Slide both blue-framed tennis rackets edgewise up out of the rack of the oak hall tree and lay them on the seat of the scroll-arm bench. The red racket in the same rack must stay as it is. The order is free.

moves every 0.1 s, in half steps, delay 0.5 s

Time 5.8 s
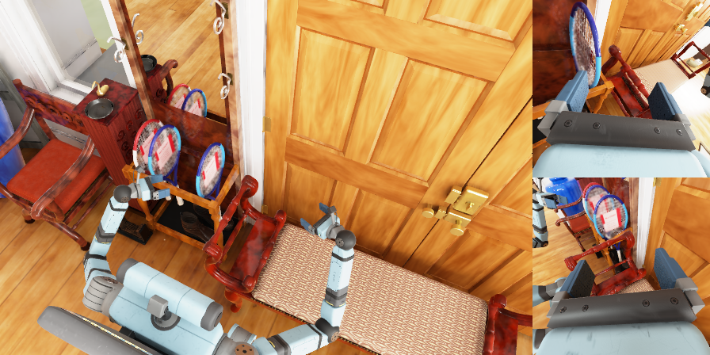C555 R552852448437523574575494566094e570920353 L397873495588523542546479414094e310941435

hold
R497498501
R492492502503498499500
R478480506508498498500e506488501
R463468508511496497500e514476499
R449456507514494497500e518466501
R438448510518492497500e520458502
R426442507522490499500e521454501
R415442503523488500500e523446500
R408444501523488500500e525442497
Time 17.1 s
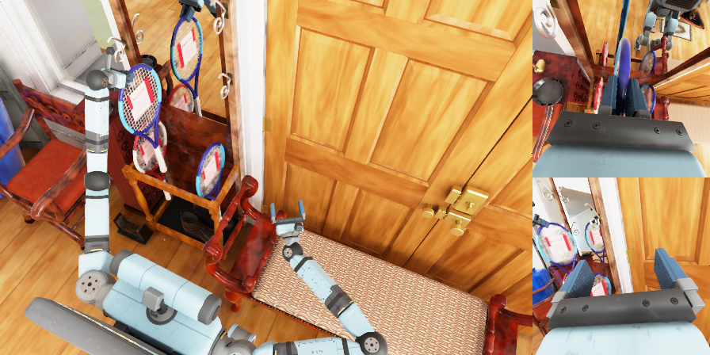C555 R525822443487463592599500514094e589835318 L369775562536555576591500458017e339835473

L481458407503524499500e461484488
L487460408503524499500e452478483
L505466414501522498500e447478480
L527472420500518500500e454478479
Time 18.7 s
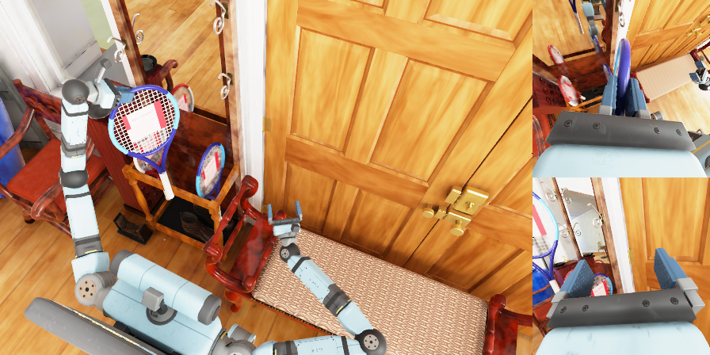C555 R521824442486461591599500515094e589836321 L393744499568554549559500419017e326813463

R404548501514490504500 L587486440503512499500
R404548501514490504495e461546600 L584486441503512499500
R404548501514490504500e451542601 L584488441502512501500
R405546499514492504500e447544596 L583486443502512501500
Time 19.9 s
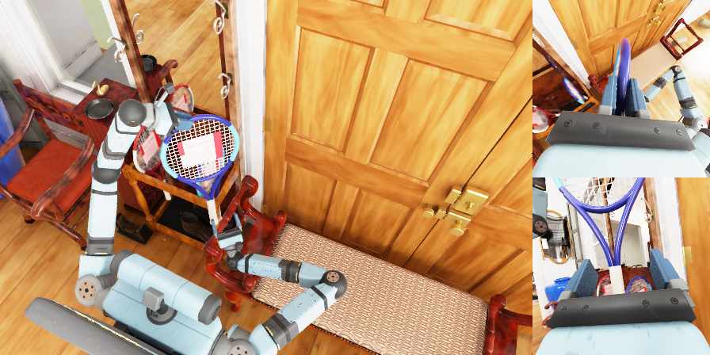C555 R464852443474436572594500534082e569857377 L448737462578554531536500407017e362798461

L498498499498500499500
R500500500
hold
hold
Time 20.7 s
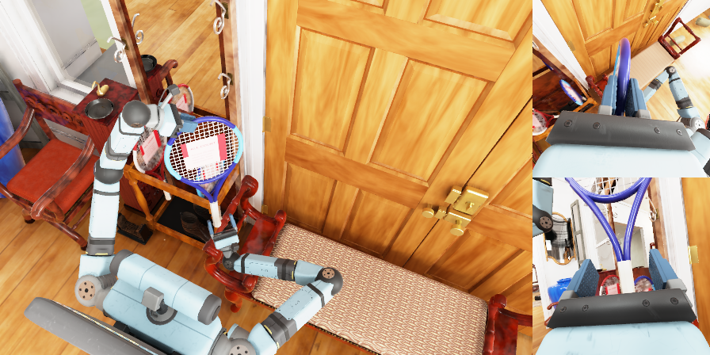C555 R461853443474434571594500535079e566859381 L450736460579554529535500406017e365797460

R481500547
R479498555500500500495e470496531
R481498551e471492529
R483500541499500502500
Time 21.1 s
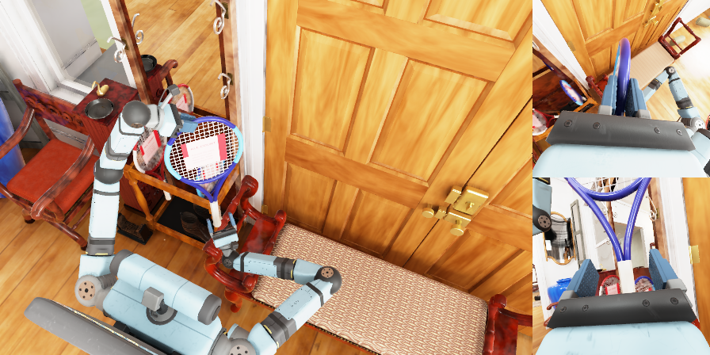C555 R460853446474434571594500535079e565860382 L450736460579554530535500406017e365797460

R488500528
R494500518
R498500508
R499500502
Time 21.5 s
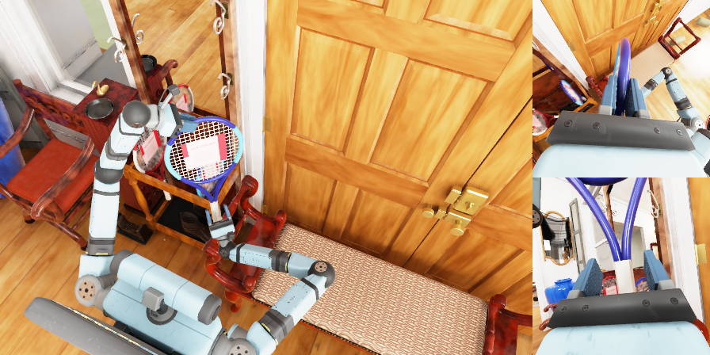C555 R456853457474434570594500535065e559860387 L450736460579554529535500406017e365797460

hold
R500500500500500500460
R500500500500500500460
R500500500500500500460
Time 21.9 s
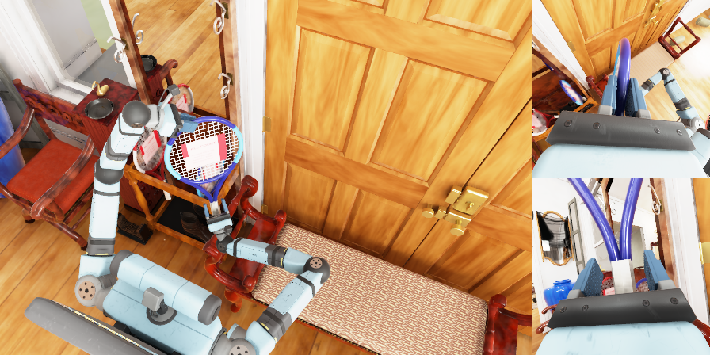C555 R454853462474434571594501535065e555860391 L450736460579554530535500406017e365797459

R500500500500500500465
hold
hold
hold
hold
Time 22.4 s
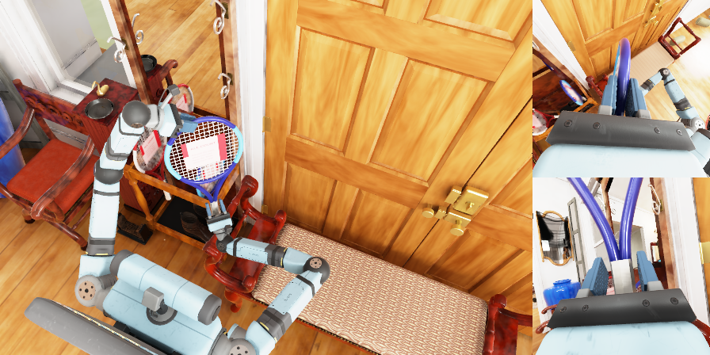C555 R453853462474434571594501535033e555860391 L450736460579554530535500406017e365797459

L500500500500500500540
L500500500500500500540
L500500500500500500540
L501500498500500500522
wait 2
L494496499
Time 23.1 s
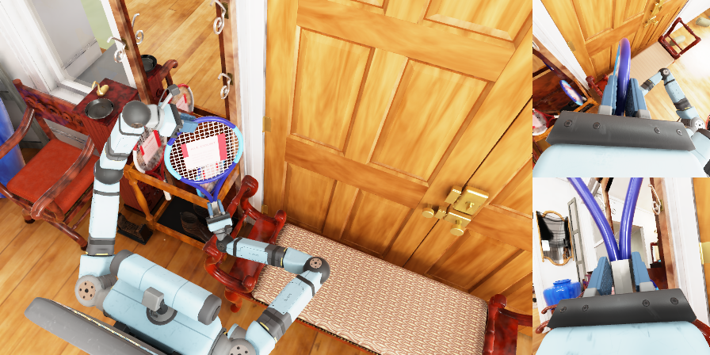C555 R454853462474434571594501535033e555860391 L450736460579554530535500406017e365797459

L484490495
R505498496500502500500 L468480488
R517498491498506499500 L453468481
R537500485496510500500 L445468483
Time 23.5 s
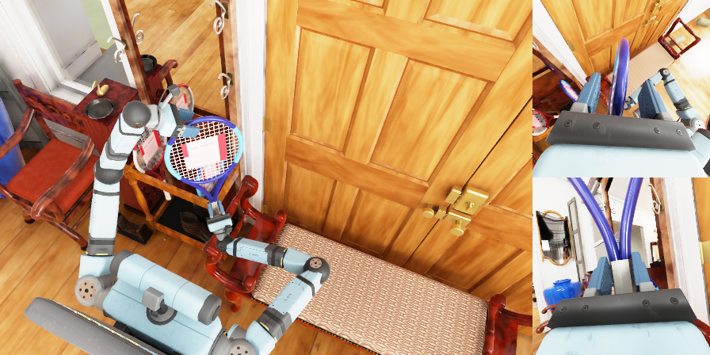C555 R454853462474434571594501535033e555860391 L450736460579554530535500406060e365797459

R558502477496516500500e538494464 L443480489500496500500
R578504467493524500500e548496452 L454506503499494502500
R593506462488530500500e555496440 L468534518499490502500
R601506460488532500500e556492433 L483556532500488500500
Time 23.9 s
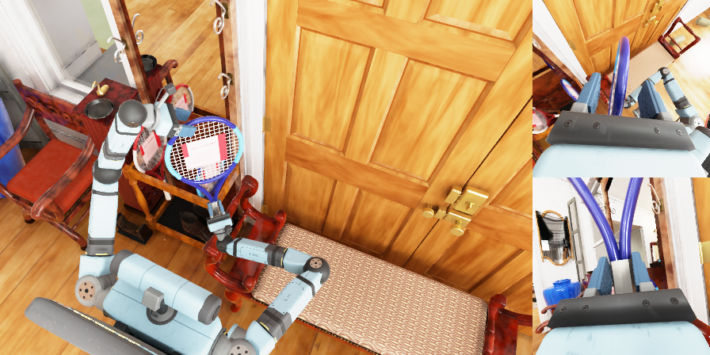C555 R454853462475435571594501534032e555860391 L446734459579554529535500406060e363796459

R604504459491530499500e556492426 L493570540500488500500
R603504457491530499500e554496421 L495578544500486500500
R603506457489532498500e547498421 L496580542499486502500
R603506457489532498500e545498417 L496580542499486502500
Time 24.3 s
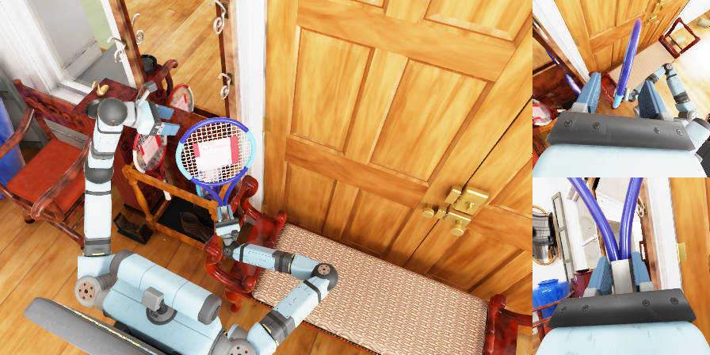C555 R466854457484438577597502522032e563860383 L435730457578554531537500407060e356794458

R604506455491532499500e541494415 L495578544500486500500
R602512454490532501500e532496419 L495580544500486500500
R598520454489532503500e529502420 L495580544499486502500
R594532451488530504500e524506421 L496578542499486502500
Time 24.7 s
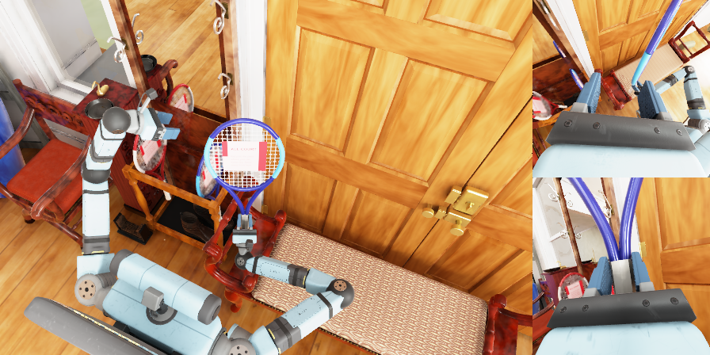C555 R489856448503446584600503499032e576858367 L432745465574554539547500411060e349805464

R591542449488528509500e518514422 L496578542500486500500
R586548449487528511500e517512424 L493580543500486500500
R582554449487528511500e511514432 L493580543500486500500
R583558447487528511500e510512429 L495580544500486500500
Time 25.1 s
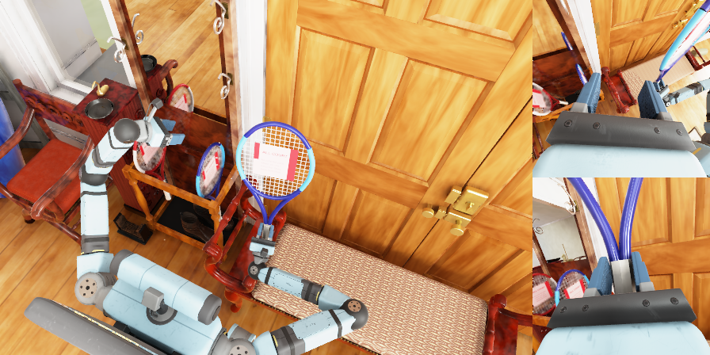C555 R514859436526456586596502472032e586857344 L431765476569554548557500418060e340821470

R584558445486526512500e507506425 L496578542499486502500
R582558444486526512500 L494578541499486502500
R581556446488528512500 L494578541500486500500
R581556446487528511500 L496580542500486500500
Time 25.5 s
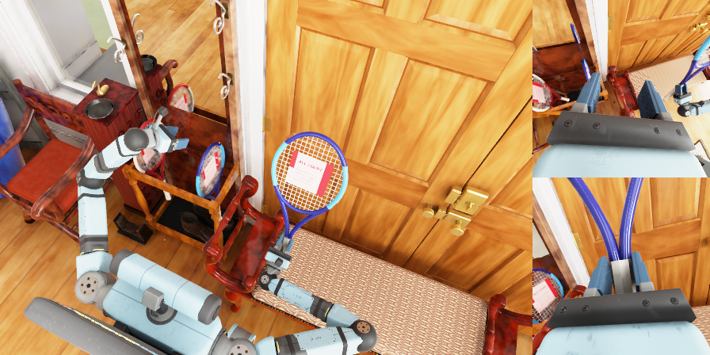C555 R532867427545467583589504454032e589859331 L430780484564554554565500424060e334829471

R581558446487526511500 L495580544500484500500
R581558443487526511500e496494440 L494578541500486500500
R579556445487528511500 L493578543500486500500
R578556447487526511500 L493580543500486500500
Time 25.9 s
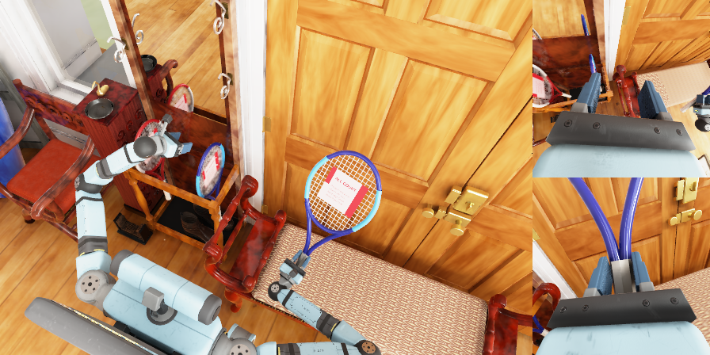C555 R550880415564482575577506436032e591861315 L429798494557555561573500431060e329840472

R579560449486524512500 L496580542500486500500
R576564455487522513500 L494580541500484500500
R573570464489520514500 L493580543500486500500
R571574475491516515500 L496580542499488502500
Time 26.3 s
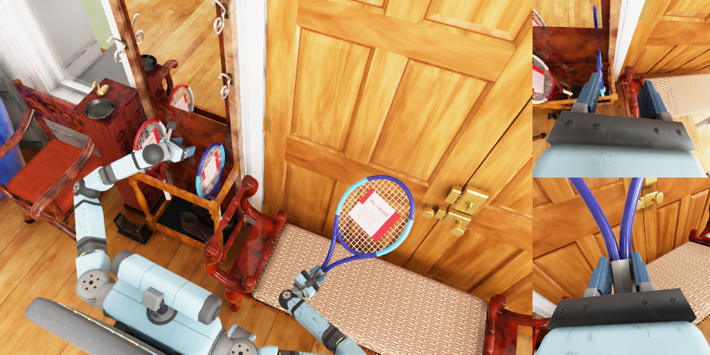C555 R568894402579497561561505421033e590862300 L428816503551555567580500440060e324849471

R569580483494512518500 L498580538500488500500
R565584488496510519500 L500580535500490500500
R565584492494510518500e504504516 L504582533500494500500
R565584492494510518500e504504524 L507578527500496500503
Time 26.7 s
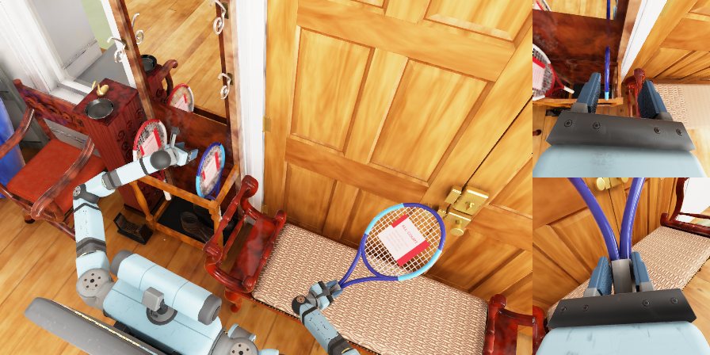C555 R588910390589516542542502409033e589861290 L427836514542555572587500450060e320860470

R565584492494510518500 L508570521
R563586491496510519500 L505552515
R562586493496510519500 L504536509
R562584493494510518500 L501522505
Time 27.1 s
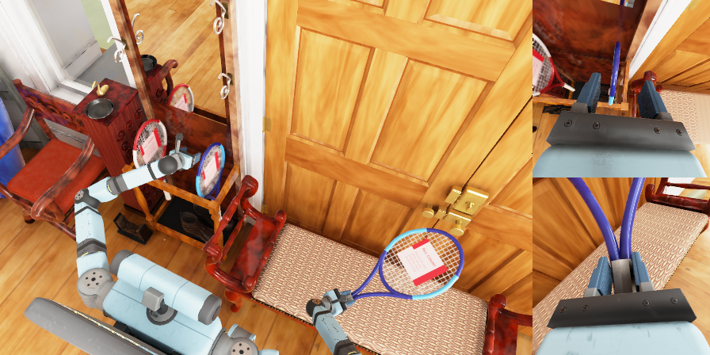C555 R601926387589532533534502406032e588862289 L427851521536555575590500457060e320866469

R565584492492510516500
R562584493495510516500
R558582493495508516500e502522550
R550578495496508511500
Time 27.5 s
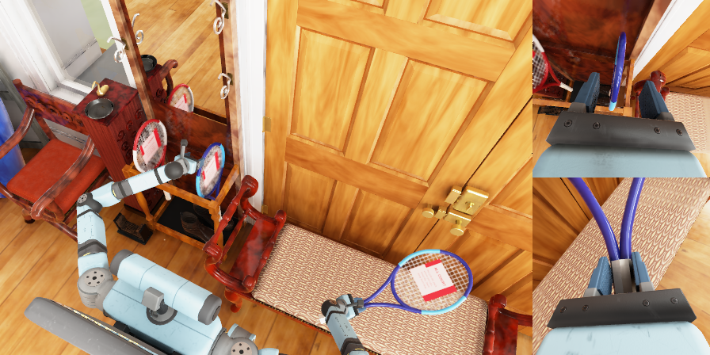C555 R616946385583551524526503403032e589864293 L428867526535555576591500458063e320873468

R539570498497506505500 L500500500
R525566497497504501500
R513556498498500499500
R503542502
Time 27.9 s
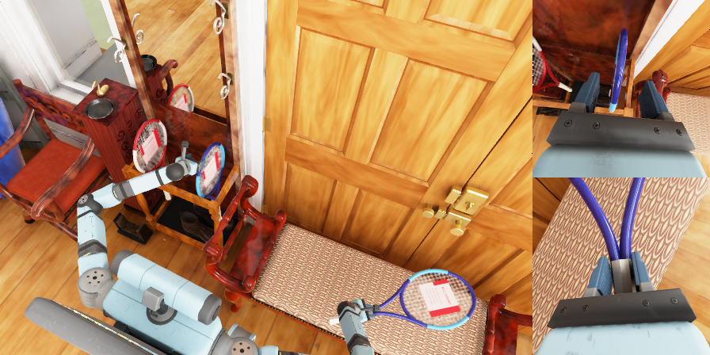C555 R631968383571569513517502401032e590869304 L428869527535555576591500458063e320874468

R499528502500500496500
R499518502
R499512502
hold
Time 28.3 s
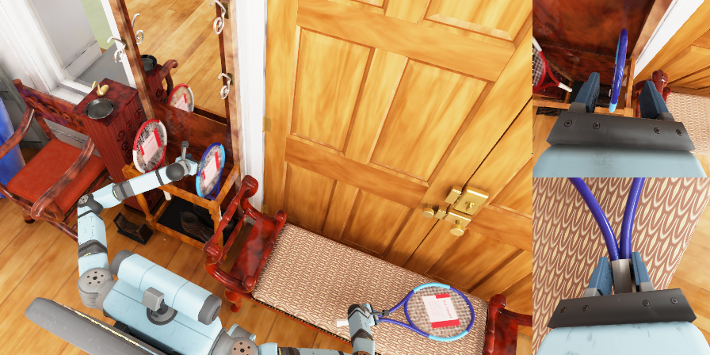C555 R639984382566575508512500401032e589876313 L429869527535555576591500458063e320874468

R498502499
hold
hold
hold
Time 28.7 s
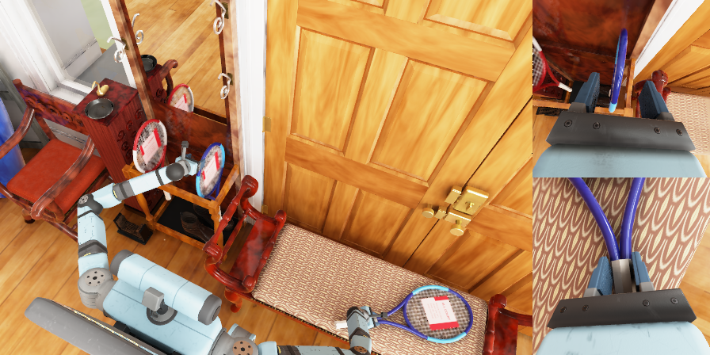C555 R640990382567573509513500401032e588880316 L429869527535555576591500458063e320874468

R500500500499500502538
hold
hold
hold
hold
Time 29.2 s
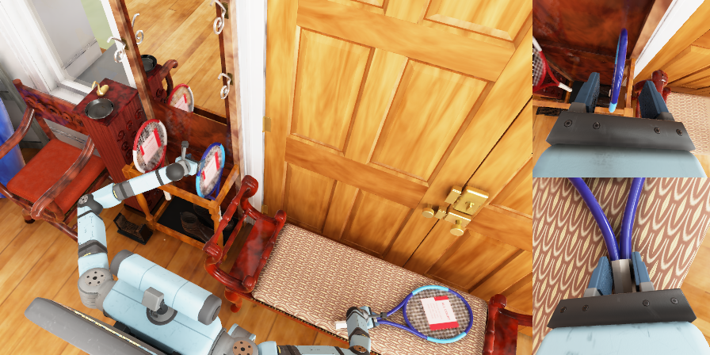C555 R640991382568573509513500401032e588880316 L428869527535555576591500458063e320874468

hold
R497492501501500498500 L502502504
R493482500502498497500 L506506510e503494502
R489464498502496492503 L508514519500500500496
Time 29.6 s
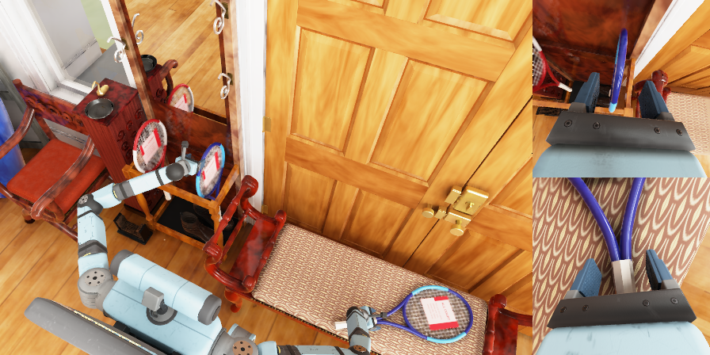C555 R640991382567574508513500401070e588880317 L428869527535555576591500458063e320874468

R484444500504494489500 L511520528
R479428499506492482506 L519530539500500500495
R475418499506492478500 L522536548
R475420499505490475504 L523536547500500500497
R480430502508490475500 L520532540
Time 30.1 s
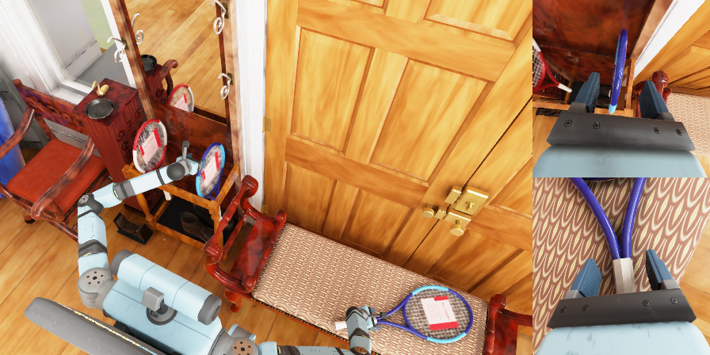C555 R638988382568572509514500401070e588879315 L429870529535555576591500458063e321874468

R486448501506492478500 L515524530
R488466500504494486500e501484487 L510516522
R494480499502496492500e500492496 L506508513
hold
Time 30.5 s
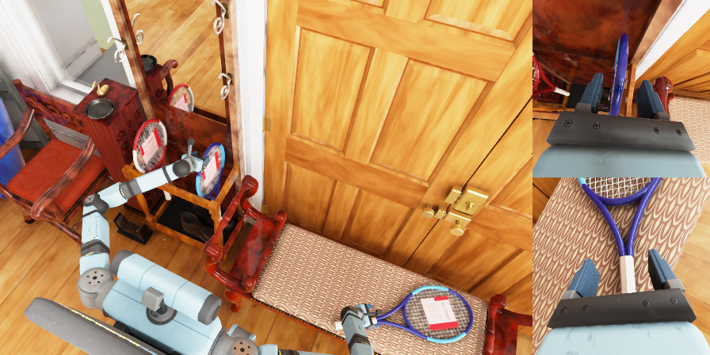C555 R634971382577561517519502402081e589873305 L434877538535555576591500458050e325876469

hold
hold
L500500500500500500460
L500500500500500500460
